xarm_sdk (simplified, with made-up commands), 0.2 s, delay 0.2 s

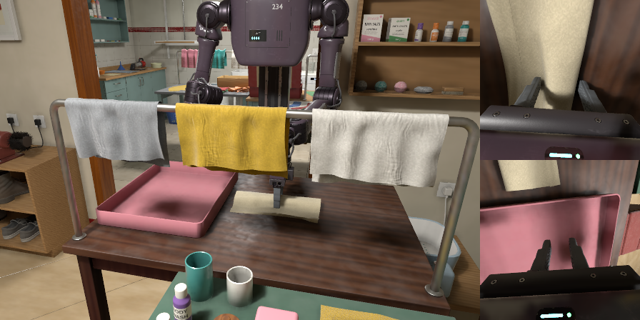R 456 -140 142, 34 0 -94, 94 0 34, 29. L 418 95 14, 0 0 -100, -100 0 0, 63. Base. Camera 1380 200 510, -91 -22 -35, -24 97 0
right.set_servo_cartesian([456.3, -139.5, 141.9, 159.9, -0.1, 90.2])
right.set_gripper_position(226)
left.set_servo_cartesian([417.6, 94.9, 13.8, 179.9, 0.0, -89.9])
left.set_gripper_position(486)
base.move(0.0, 0.0, 0.0)

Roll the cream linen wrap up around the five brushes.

right.set_servo_cartesian([456.3, -139.6, 141.9, 159.9, -0.1, 90.2])
left.set_servo_cartesian([417.3, 95.4, 13.6, 180.1, 0.2, -89.9])
left.set_gripper_position(463)
